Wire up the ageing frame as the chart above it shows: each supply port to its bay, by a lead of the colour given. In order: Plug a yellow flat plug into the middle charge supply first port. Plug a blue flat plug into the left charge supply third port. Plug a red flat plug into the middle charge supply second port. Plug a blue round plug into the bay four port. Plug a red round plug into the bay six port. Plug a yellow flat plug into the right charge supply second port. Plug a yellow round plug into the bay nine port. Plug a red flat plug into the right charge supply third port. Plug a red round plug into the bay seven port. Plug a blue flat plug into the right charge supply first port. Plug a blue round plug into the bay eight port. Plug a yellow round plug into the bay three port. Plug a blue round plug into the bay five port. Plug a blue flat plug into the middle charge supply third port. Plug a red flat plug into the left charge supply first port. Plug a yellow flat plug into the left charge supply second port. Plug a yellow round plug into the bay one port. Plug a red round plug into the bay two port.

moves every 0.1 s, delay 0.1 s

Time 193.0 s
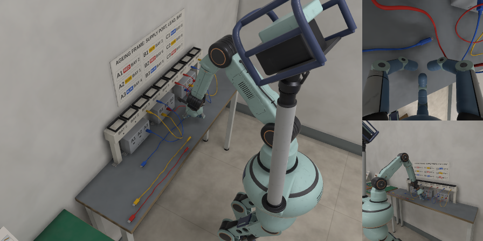C544 R515790563500585553587474542020t500482633i516509633m484509632e540656504

R498497499
hold
R500500500
R500500501
R494505508500504500500
R486512518500509500500
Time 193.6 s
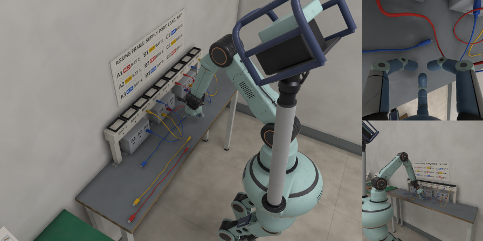C544 R515789563501585553587474541020t500482633i516509633m484509632e539657504

R483514521500507500500
R485511518
R490507512
R494505507
R497506504500500500500
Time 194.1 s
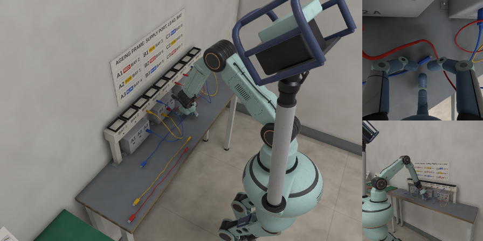C544 R508795572505585553590474534020t500482633i516509633m484509632e535666508

R499507501
R499506500
R500505500t500503500i497498500m502498501
R500505500t500505500i496497500m504498501
R500504500i496497500m504498500
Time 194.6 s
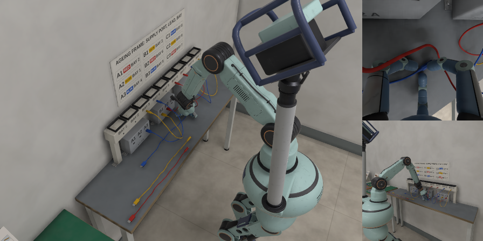C544 R507798572505585553590473534018t500483633i515508633m485509632e534668509

R500505500t500504500i495497500m504497500
Rt500504500i495498500m504496500
Rt500504500i499500500
Rt500504500m499499500
R500502501t500505500
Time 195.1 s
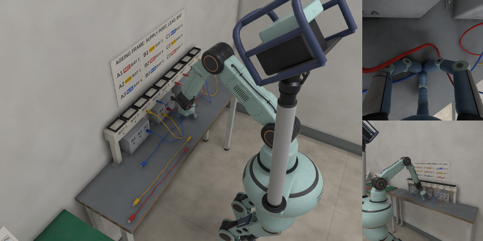C544 R507798572505585553590474534008t500490633i512507633m490507633e534668509

R500498501t500501499i497499498m502497498
R501494500t500502498i494497497m506495497
R502491498t500502497i494496496m507495496
R504489495t500504497i495497497m507496496
R506488493t500505497i496497498m507496495
